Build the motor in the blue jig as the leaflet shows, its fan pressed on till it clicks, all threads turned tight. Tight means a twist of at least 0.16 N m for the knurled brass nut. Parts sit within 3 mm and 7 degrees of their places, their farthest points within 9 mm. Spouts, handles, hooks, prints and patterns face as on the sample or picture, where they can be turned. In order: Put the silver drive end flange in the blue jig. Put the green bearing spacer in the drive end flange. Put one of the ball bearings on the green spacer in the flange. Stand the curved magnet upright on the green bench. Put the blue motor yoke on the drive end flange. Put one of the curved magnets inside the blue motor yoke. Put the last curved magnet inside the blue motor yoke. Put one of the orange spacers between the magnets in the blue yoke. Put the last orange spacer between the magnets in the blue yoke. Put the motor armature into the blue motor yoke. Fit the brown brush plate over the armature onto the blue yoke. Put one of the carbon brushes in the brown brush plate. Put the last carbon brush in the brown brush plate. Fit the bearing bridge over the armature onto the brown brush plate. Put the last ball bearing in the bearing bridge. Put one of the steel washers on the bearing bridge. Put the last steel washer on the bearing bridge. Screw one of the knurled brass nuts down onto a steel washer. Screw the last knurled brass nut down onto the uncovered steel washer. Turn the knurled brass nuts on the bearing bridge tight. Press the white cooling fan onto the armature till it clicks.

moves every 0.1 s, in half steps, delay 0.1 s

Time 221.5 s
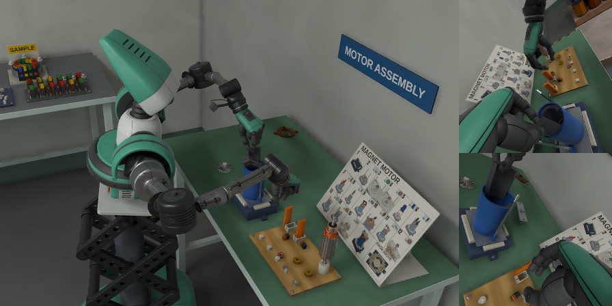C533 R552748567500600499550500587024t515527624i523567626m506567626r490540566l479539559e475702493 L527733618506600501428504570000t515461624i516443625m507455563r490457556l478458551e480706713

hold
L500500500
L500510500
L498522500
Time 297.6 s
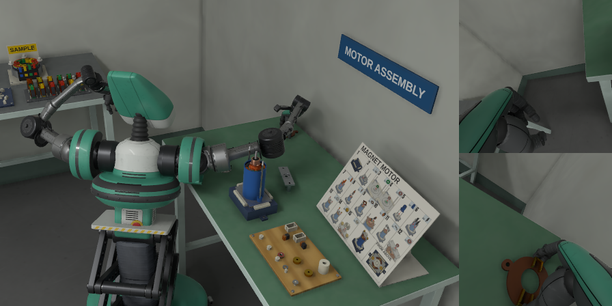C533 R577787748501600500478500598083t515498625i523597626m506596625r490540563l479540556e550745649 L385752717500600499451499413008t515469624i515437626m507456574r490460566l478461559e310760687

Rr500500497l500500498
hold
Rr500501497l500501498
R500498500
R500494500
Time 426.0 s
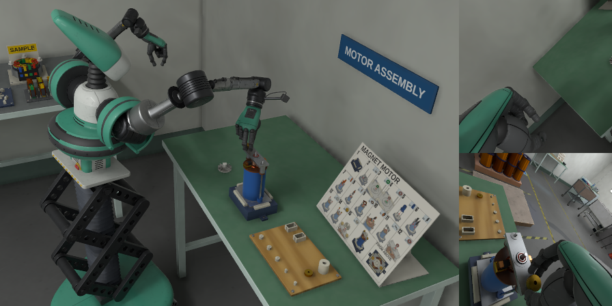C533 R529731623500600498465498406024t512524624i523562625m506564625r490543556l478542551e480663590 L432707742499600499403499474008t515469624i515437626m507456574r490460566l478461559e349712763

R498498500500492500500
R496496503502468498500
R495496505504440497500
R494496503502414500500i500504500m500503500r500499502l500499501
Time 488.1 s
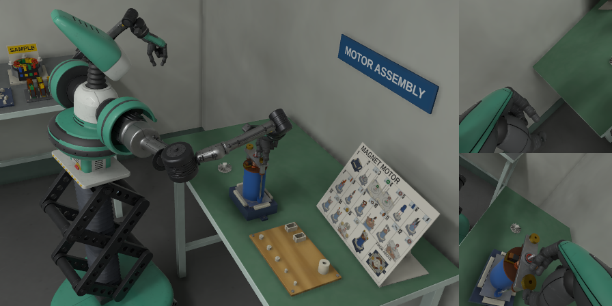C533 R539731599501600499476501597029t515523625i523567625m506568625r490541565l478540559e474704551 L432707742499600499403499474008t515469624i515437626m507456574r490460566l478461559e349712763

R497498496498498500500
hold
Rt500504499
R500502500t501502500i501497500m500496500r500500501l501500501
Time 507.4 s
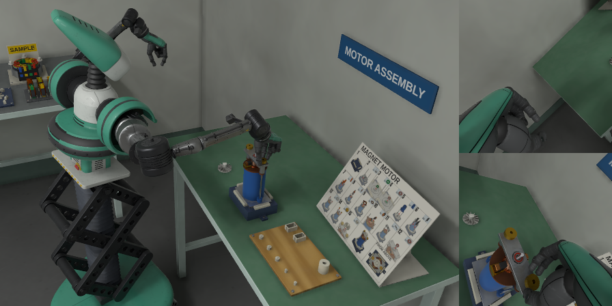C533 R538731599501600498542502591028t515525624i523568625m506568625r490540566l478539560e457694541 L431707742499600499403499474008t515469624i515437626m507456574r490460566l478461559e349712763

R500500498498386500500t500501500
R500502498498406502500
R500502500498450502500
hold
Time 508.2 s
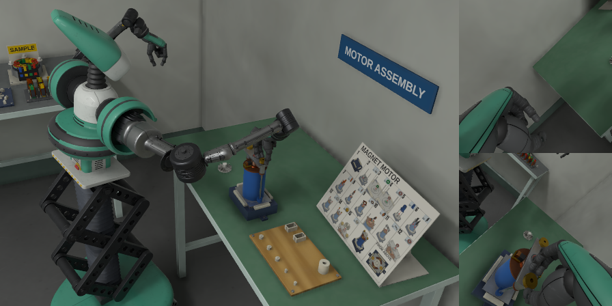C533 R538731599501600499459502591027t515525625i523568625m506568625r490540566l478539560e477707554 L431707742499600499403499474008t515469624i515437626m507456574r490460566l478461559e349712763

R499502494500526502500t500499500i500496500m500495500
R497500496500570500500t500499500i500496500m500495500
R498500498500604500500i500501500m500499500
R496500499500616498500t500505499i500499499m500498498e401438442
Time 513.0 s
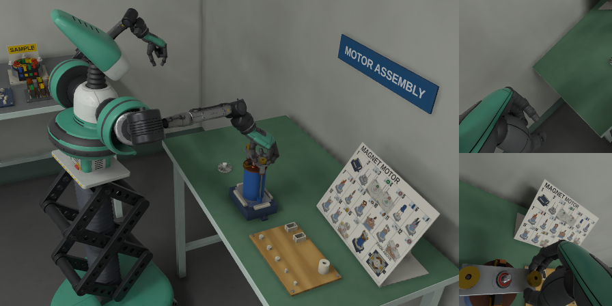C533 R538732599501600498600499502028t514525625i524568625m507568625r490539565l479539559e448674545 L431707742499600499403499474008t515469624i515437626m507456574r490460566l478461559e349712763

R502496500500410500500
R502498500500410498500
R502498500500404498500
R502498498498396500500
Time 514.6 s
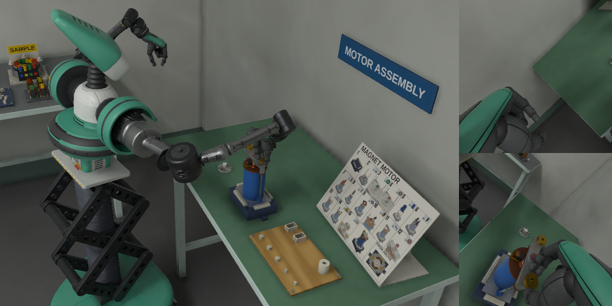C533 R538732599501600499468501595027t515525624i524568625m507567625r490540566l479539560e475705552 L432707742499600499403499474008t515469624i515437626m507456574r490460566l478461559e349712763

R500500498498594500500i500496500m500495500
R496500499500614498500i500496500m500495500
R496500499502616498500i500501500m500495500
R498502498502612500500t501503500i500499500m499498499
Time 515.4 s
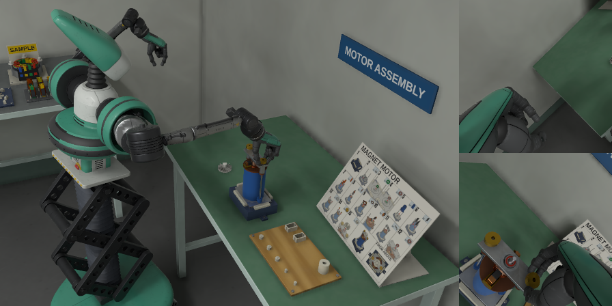C533 R539732598499600498586502551019t516528624i523562625m506562625r490540564l479539558e448681542 L432707742499600499403499474008t515469624i515437626m507456574r490460566l478461559e349712763

R497502496498596500500t500513497i499491498m500489496r500500497
R497502496498598500500r500500497l501501498
R499504494498606500500r500500497l500500498e545448565
R499504494498616500500t500513496l500500498
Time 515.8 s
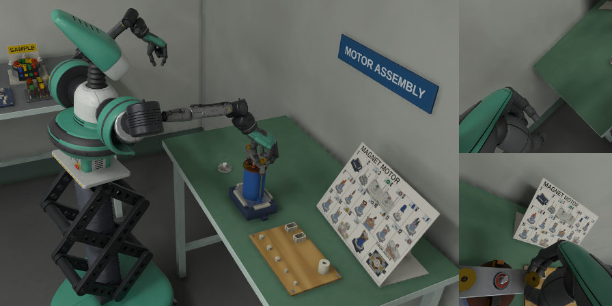C533 R539731599500600499599500483018t516529624i524562625m507563626r490540561l479540555e449667550 L432707742499600499403499474008t515469624i515437626m507456574r490460566l478461559e349712763

R499502496496620501500m499491496r500501497l500500498e580488568
R499502494496620501500
R498502492496618501500
R498500492496618501500t500516496i498494498m500494498r499501499l500501499e564494585
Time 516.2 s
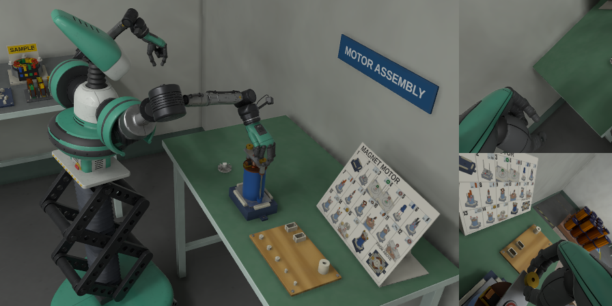C533 R539731599500600499552499414018t516528624i524561625m506560625r491541557l479540552e464662565 L431707742499600499403499474008t515469624i515437626m507456574r490460566l478461559e349712764

R498500492496618501500e556502581
R498500492498618500500e551514572
R500500492498620500500t501518495r500502499l500501499e545520565
R501498494498616500500
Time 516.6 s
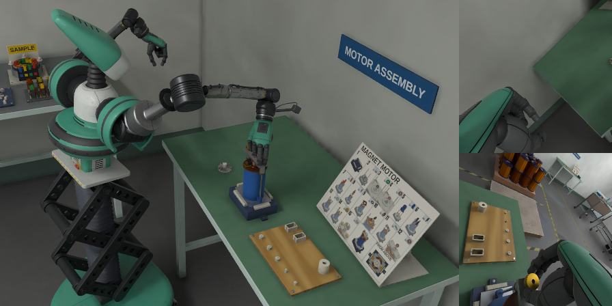C533 R539731599500600499469499405018t514526624i523559625m507559625r490541556l478541551e477663581 L431707742499600499403499474008t515469624i515437626m507456574r490460566l478461559e349712763

R501498494498578500500
R501500494498532500500t505518495i500496499m499493497
hold
hold
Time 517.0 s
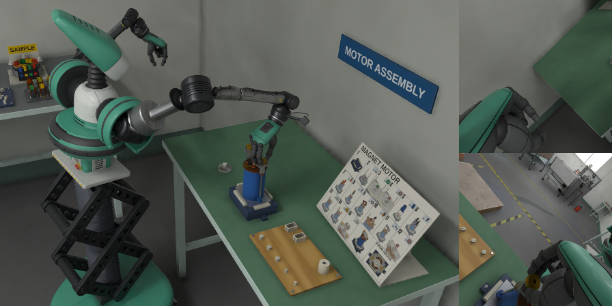C533 R539732600500600498422499437018t512527624i523559625m506561626r490543556l478542551e482667588 L432707742499600499403499474008t515469624i515437626m507456574r490460566l478461559e349712763

Rt505515496i499497499m500494497
Rt501506499i500499500m500498499
Rt499500500i500500499m500501500
Rt499499500i500501500m500501500
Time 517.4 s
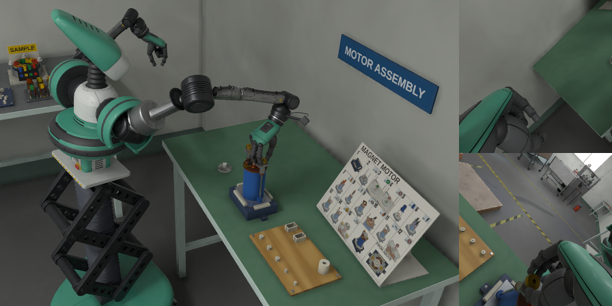C533 R539732600500600498422498437018t513527624i523560625m506561625r490543556l478542551e482667588 L431707742499600499403499474008t515469624i515437626m507456574r490460566l478461559e349712763

Rt500499500i500502500m500502500
Rt501499500i500503501m500503500
Rt501498499i500504500m500504500
hold
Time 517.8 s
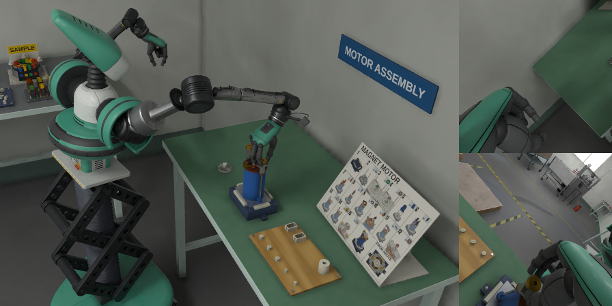C533 R539732599500600498422498437024t512523624i523561625m506563626r490543556l478542551e482667588 L432707742499600499403499474008t515469624i515437626m507456574r490460566l478461559e349712763

hold
Rt501501500i500503500m500503500r500499502l500499501
Rt502503501i500503501r500496503l501498505
R500498502502480498500t502503501r500499505l500499504
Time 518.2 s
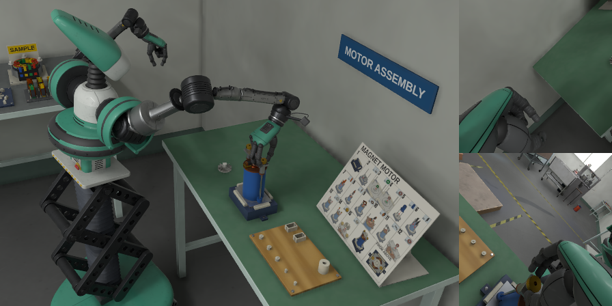C533 R539732599500600498422498437029t513522624i523565625m506567626r490542557l478541551e482667588 L432707742499600499403499474008t515469624i515437626m507456574r490460566l478461559e349712763

R501496506501450496500r500499503l500499502
R499496506502420498500i500501500r500500502l500500502
R496498503500400500500t500501500r500500502
R496500501500390500500r500500502l500500503e454474450
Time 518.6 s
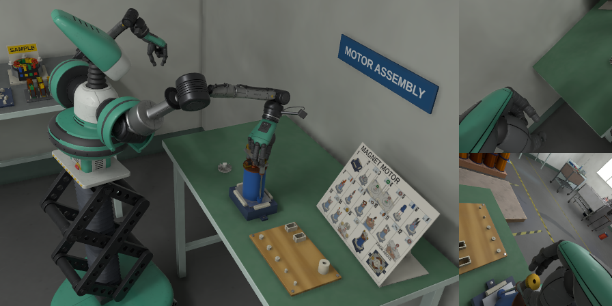C533 R539731600501600499456499410028t514525624i523567626m506568626r490540561l478540555e479664585 L432707742499600499403499474008t515469624i515437626m507456574r490460566l478461559e349712763

R498500500500388500500r500500502e452488430
R498500500500386500500r500500502e453516407
R500502502500386500500r500500502l501500501
R501502504500386500500r500500502
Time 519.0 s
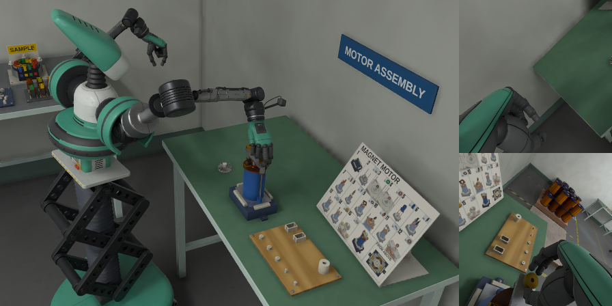C533 R539731599501600499538499407028t515525624i523568626m506569626r490541564l478540558e469662570 L431707742499600499403499474008t515469624i515437626m507456574r490460566l478461559e349712763

R499498506500388500500r500500502e433526419
R497498505500388500500l500499501
R498498502500388498500e431528438
R500498502500392498500
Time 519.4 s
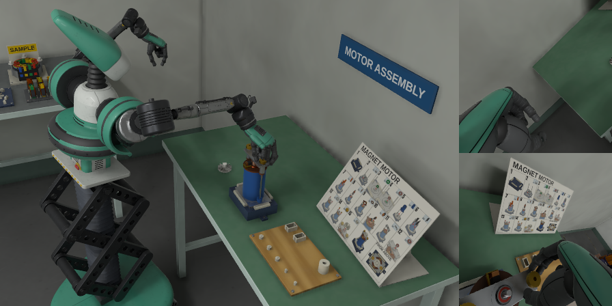C533 R539732600501600499594499466028t515525624i523568626m506569626r490540566l478539559e455669552 L431707742499600499403499474008t515469624i515437626m507456574r490460566l478461559e349712763

R500496500500400498500
R502496500500404500500
R504496499500406500500
R502498500498406498500
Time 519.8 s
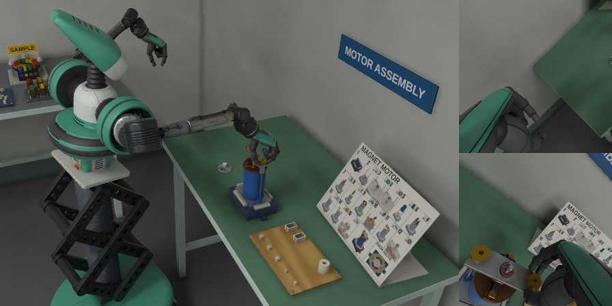C533 R539731599501600499592500538028t515525624i523568626m506569626r490540566l478539559e447678543 L431707742499600499403499474008t515469624i515437626m507456574r490460566l478461559e349712763

R500498498498400498500
R502498498498394500500t500501500
R502498500498388500500
R502500500498386500500t501501500
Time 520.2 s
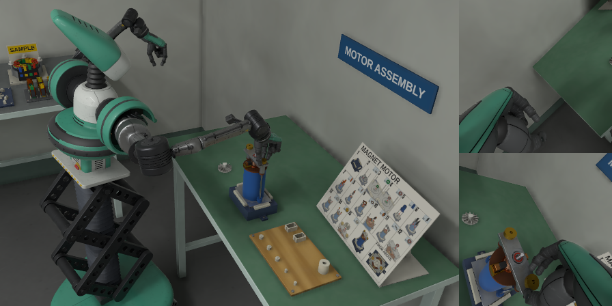C533 R538732599501600498542501591028t515525625i523568626m506569626r490540566l478539559e455693540 L431707742499600499403499474008t515469624i515437626m507456574r490460566l478461559e349712763

R502498500498386500500
R502500498498390500500
R500500498498428500500
R498502498496472503500t499502500
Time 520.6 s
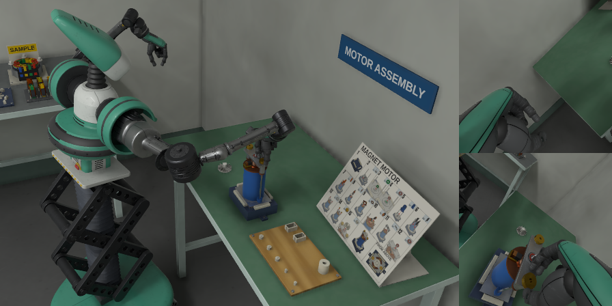C533 R539732599502600500464501593028t516524625i523568626m506569626r490540566l478539559e474705551 L432707742499600499403499474008t515469624i515437626m507456574r490460566l478461559e349712763

hold
R497500496498500500500t499502499
Rt500502499
Ri500497500m500497500
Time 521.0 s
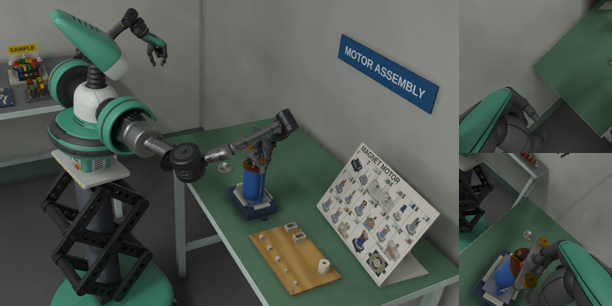C533 R538732599502600499459502591027t514526624i523568626m506569626r490540566l478539559e477707554 L431707742499600499403499474008t515469624i515437626m507456574r490460566l478461559e349712763

R500500498500502502500t501500500i500494500m500494500
R499502494500510502500
R499502496500548502500i500494500m500494500
R500500498500590500500i500499499m500494499
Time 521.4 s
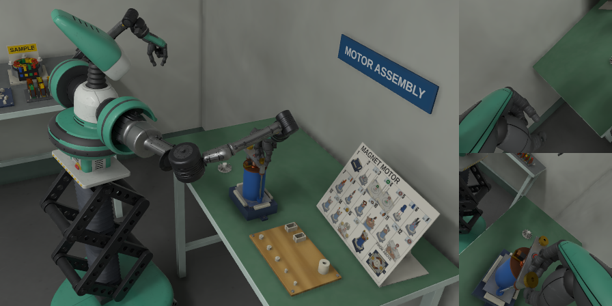C533 R539732598500600499466501594022t515526624i524563626m506563626r490540566l478539559e477706553 L432707742499600499403499474008t515469624i515437626m507456574r490460566l478461559e349712763

R498498498500612500500i500499499m500494499
R498500498500618500500t500504500i499496499m500498499
R498502498500616500500t501510498i499493498m500495497r500500498l501501498
R498502498502610498500t501516496i499490498m500492496r500500497
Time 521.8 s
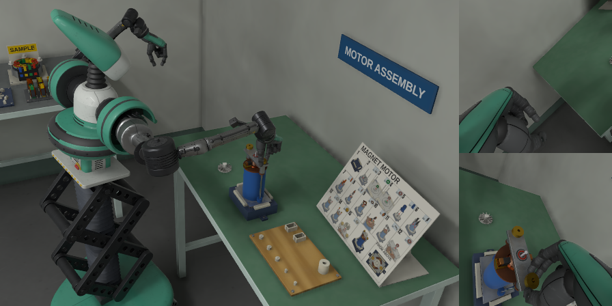C533 R539732598500600498544502590020t515526624i524562625m506562626r490540566l478539559e459694542 L431707742499600499403499474008t515469624i515437626m507456574r490460566l478461559e349712763

R498502498502604498500t502516495i499490497m500490495r500500497l501501497
R497502496500598500500m499491496r500500497
R497502496500596500500t502514496r500500497l500500498
R495504497500596500500m499490496r500500497l500500498
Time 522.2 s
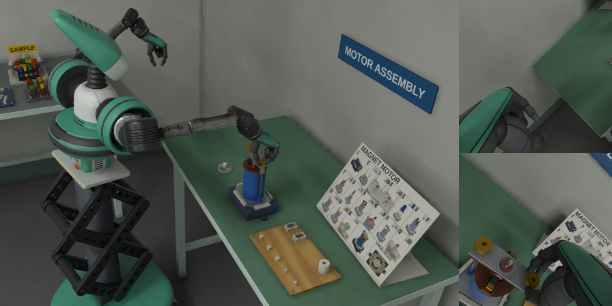C533 R539732598500600499594501535017t515529624i525561626m506562625r490541562l479540556e447677543 L432707742499600499403499474008t515469624i515437626m507456574r490460566l478461559e349712763

R496504499498596500500r500500497l500500498e517444548
R497504496498602500500
R497504496498612500500i497489496r500501497l500501498e564486547
R497502496498618500500
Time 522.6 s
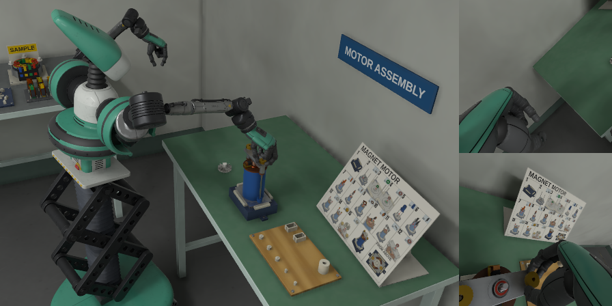C533 R539731599501600499593499464017t516529624i525561626m506561625r490540559l479540554e450664553 L432707742499600499403499474008t515469624i515437626m507456574r490460566l478461559e349712763

R499502494498620500500
R499502494496620501500t500514496i498490497m500493497r499501499l500501498e574484585
R499500494496620503500
R499500494498618502500t499517495i499492497m500495498r500501499
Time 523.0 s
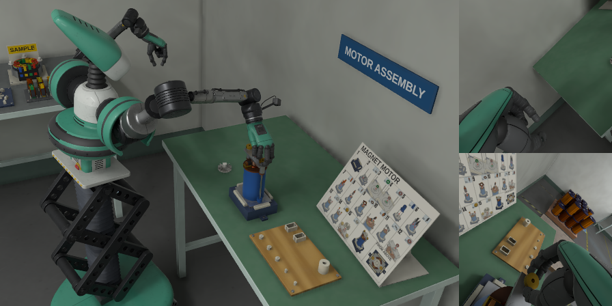C533 R539732599501600499532499405017t516527624i524560625m506559625r490542557l478542551e466661567 L431707742499600499403499474008t515469624i515437626m507456574r490460566l478461559e349712763

R499500494498618500500e553510573
R498500492498620500500
R501498494498618500500t502517496i498494498r499501500e542520559
R501498494498584500500
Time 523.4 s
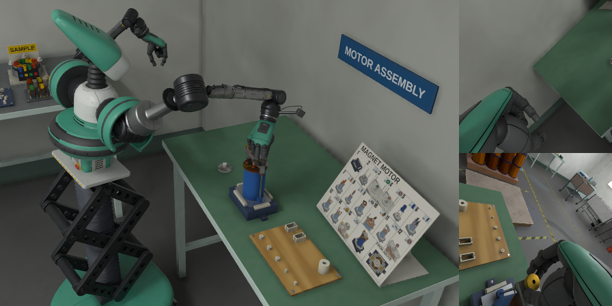C533 R539732599501600499449500414017t513526624i524558624m506559625r490542556l478542551e478663582 L431707742499600499403499474008t515469624i515437626m507456574r490460566l478461559e349712763

R501498496498538500500t505518496i499495499
hold
hold
hold
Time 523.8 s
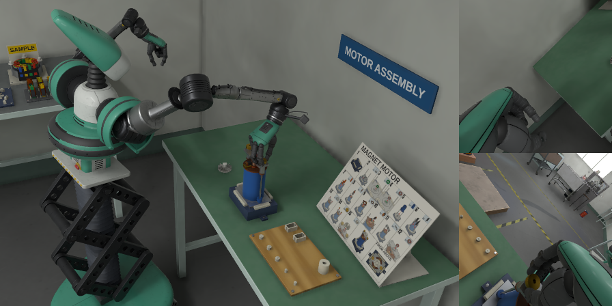C533 R539732600500600499428499431017t513527624i524558625m506560625r489543556l478542551e481666587 L431707742499600499403499474008t515469624i515437626m507456574r490460566l478461559e349712763

hold
Rt503511497i499496498m500496498
Rt500502500i500499500m500499500
Rt500499500i500501500m500501500
Rt500499500i500502500m500502500
Rt501499500i500503500m500502500
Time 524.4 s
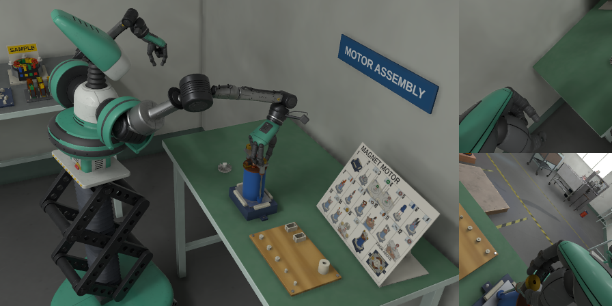C533 R539732599500600499428499431021t512524624i524559625m506562626r489543556l478542551e481666587 L431707742499600499403499474008t515469624i515437626m507456574r490460566l478461559e349712763

Rt501499500i500503500m500503500
Rt501497500i500504500m500504500
Rm500503500
Rt500499500i500504500m500503500r500499501l500499501
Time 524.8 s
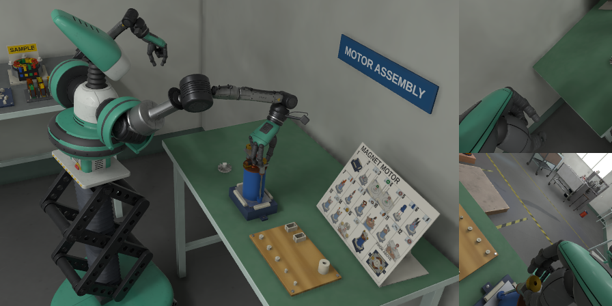C533 R539732599500600498428499431027t513522624i524563625m506566626r489543556l478542551e481666587 L432707742499600499403499474008t515469624i515437626m507456574r490460566l478461559e349712763

Rt501502500i500504501r500500503l501497503
R500498500500490500500t501504500r500498506l500499504
R499498504500464498500t502504500i500502500r500499503l500499503
R499498506502436498500r500500502l501500505
